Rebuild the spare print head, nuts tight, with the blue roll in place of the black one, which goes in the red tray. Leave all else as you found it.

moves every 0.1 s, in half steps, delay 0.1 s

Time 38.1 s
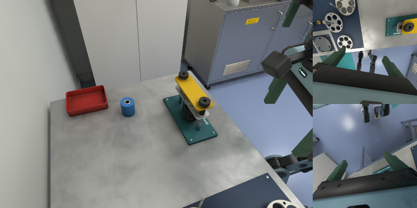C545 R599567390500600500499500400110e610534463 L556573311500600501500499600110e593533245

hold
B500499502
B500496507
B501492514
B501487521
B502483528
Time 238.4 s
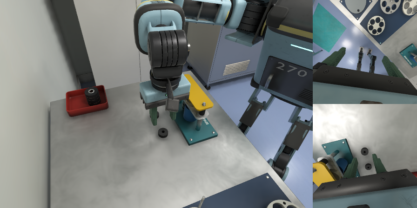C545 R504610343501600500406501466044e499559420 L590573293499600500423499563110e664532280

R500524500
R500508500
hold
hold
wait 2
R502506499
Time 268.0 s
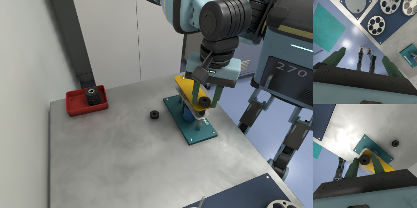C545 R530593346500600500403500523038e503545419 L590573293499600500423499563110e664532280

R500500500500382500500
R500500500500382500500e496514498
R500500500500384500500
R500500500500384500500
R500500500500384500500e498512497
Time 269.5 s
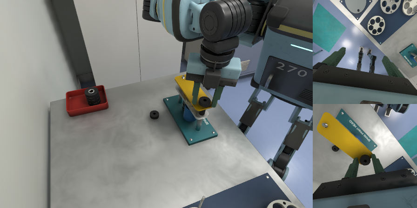C545 R530593347500600500599500483038e500556416 L590573293499600500423499563110e664532280

R502500499500486500500
hold
R500500500500506500500
R500500500500528500500
R500500500500554500500
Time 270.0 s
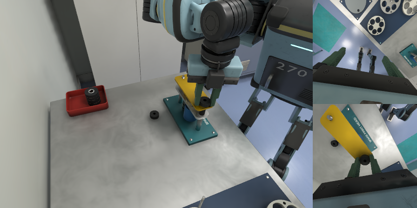C545 R530593346500600500599500486028e500557415 L590573293499600500423499563110e664532280

R500500500500582500500e501490504
R500500500500604500500
R500500500500614500500e502484506
R500500500499616498500
R498500501499616498500
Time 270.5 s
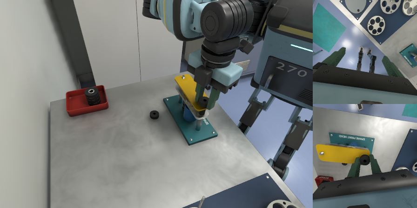C545 R530593346500600501546501411028e501554416 L590573293499600500423499563110e664532280

R498500501500614500500e502486506
R498500501500614500500
R498500501498616501500
R498500501498616501500e503484505
R498502501500616500500
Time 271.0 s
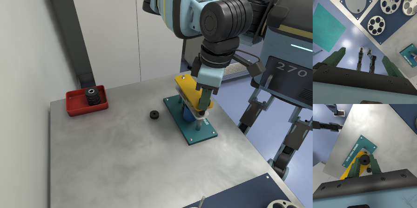C545 R530593346501600500443501418028e501550417 L590573293499600500423499563110e664532280

R498502501500614500500e503484505
R498502501500614500500
R498502501500616500500e505482504
R499502503500616500500
R499502503500616500500
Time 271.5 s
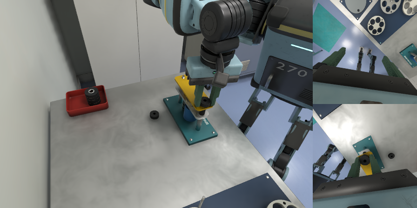C545 R530593346500600500400500501028e502547418 L590573293499600500423499563110e664532280

R499502503500614500500e505482504
R499502503500616500500
R499502503500616500500
R499502503500614500500e507482503
R499502503500614500500
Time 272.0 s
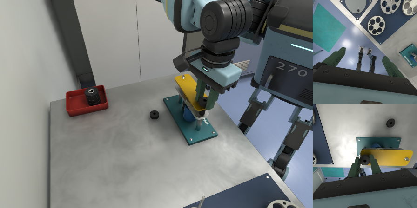C545 R530593346500600500463500593028e504541419 L590573293499600500423499563110e664532280

R499502503500608500500
R498502501500598500500e507482503
R498502501500586500500
R499500503500574500500
R501500502500564500500
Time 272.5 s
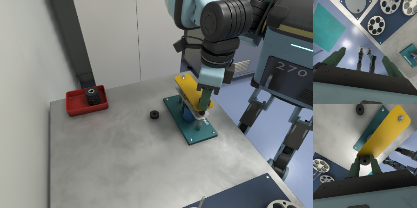C545 R530593346499600500545501589029e505537420 L590573293499600500423499563110e664532280

R501500502500548500500
R501500502500526500500
hold
hold
R500500500500502500511
hold
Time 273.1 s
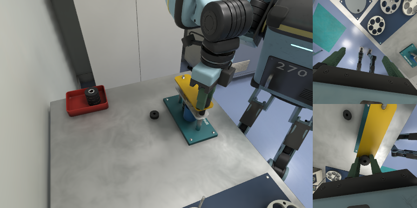C545 R530593346499600500564501577028e506536420 L590573293499600500423499563110e664532280

hold
hold
hold
hold
hold
hold
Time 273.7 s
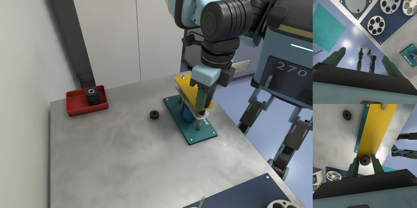C545 R530593346499600500564500577039e506536420 L590573293499600500423499563110e664532280

R500500500500496500500
R500500500500474500500
R500500500500448500500e498504501
R500500500500422500500
R500500500500402500500
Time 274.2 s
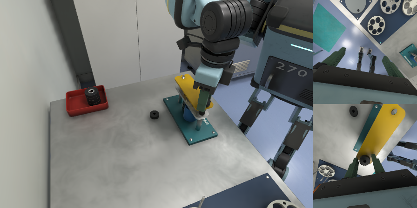C545 R530593346499600500532501595039e505538420 L590573293499600500423499563110e664532280

R500500500500394500500
R500500500500392500500e494514499
R500500500500392500500
R500500500500392500500
R500502500501392502500
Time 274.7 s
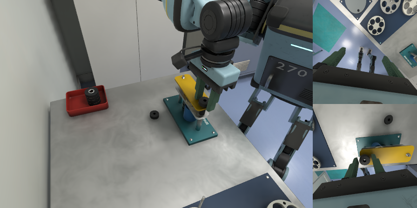C545 R530593346500600500437501577039e503543419 L590573293499600500423499563110e664532280

R500500500501394502500e496512498
R500500500500412500500
R500500500500434500500
R500500500500464500500
R500500500500488500500
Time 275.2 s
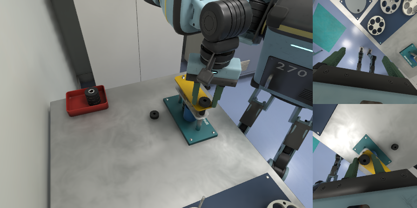C545 R530593346500600500402500518039e502546418 L590573293499600500423499563110e664532280

hold
R500500500500500500461
hold
hold
hold
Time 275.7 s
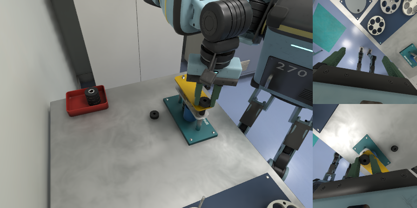C545 R530593346500600500401500517028e502546418 L590573293499600500423499563110e664532280

R500500500500504500500
R500500500500520500500
R500500500500540500500
R500500500500558500500e504486502
R499500498500566500500
R499500498500558500500
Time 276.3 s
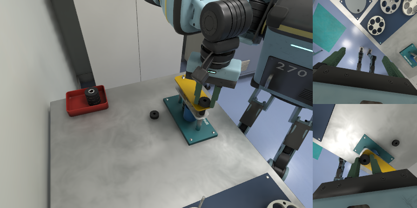C545 R530593346500600500411500546029e503544419 L590573293499600500423499563110e664532280

R498500501500544500500
R498500501500524500500
R498500501500510500500
hold
hold
